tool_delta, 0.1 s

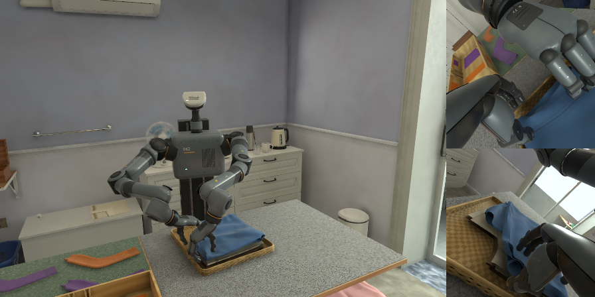R -147 642 1146, 20 98 10, 87 -22 44, 50, tips 17 13 124, 27 80 125, 6 80 125, -16 80 121. L -91 641 1037, 17 98 8, 93 -19 31, 47, tips 17 -15 123, 26 -79 124, 6 -79 124, -15 -79 121. Base. Camera 1541, -1 22 97, 100 3 0

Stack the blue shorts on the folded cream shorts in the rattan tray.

R501497497501500500499t500500500i500500500m500500500r500500500 L499496498503500500499t500500500i500500500m500500500r500500500 B500500500
